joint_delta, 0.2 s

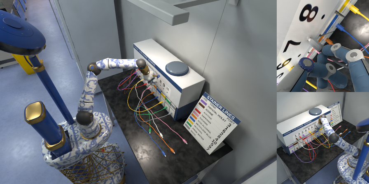R joints -55 48 -85 87 -117 -67 -35, 642 59 1055, 44 3 -90, -90 -4 -44, 13, tips 0 28 101, 9 2 144, -5 2 143. Torso joints 481. Base. Camera 114 -739 1892, 31 64 -70, 88 -47 -3

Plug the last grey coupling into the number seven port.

R508504505489504500503502t500500499i486496492m517494487 B500500500
